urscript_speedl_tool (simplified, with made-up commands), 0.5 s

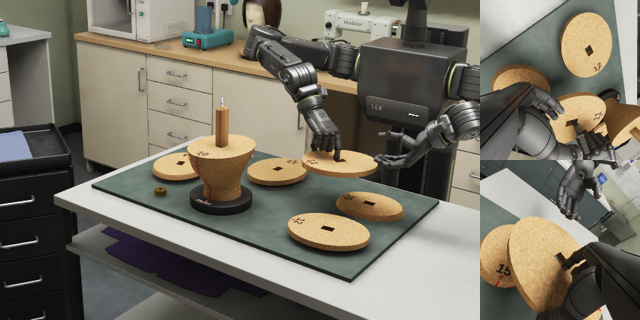R 225 585 1557, -1 100 0, 60 1 -80, 42, tips 12 2 105, 13 75 106, 5 38 53, -9 35 47, -18 35 43. L 340 529 1465, -90 -4 43, 6 -100 3, 45, tips 13 -11 105, 17 -68 105, 3 -68 106, -11 -68 102, -23 -70 92. Base. Camera 1591, 1 36 93, 100 -2 0

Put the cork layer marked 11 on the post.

right: speedl(in_tool([-0.052, -0.035, -0.057, -0.01, 0.00, -0.34]), a=5)
right: rq_move(170)
right: set_thumb([0.000, 0.000, 0.000])
right: set_index([0.000, 0.000, 0.000])
right: set_middle([0.000, 0.000, 0.000])
right: set_ring([0.000, 0.000, 0.000])
right: set_little([0.000, 0.000, 0.000])
left: speedl(in_tool([0.006, -0.022, 0.038, -0.02, -0.02, 0.03]), a=5)
left: rq_move(112)
left: set_thumb([0.000, 0.000, 0.000])
left: set_index([0.000, 0.000, 0.000])
left: set_middle([0.000, 0.000, 0.000])
left: set_ring([0.000, 0.000, 0.000])
left: set_little([0.000, 0.000, 0.000])
set_base([0.000, 0.000, 0.000])
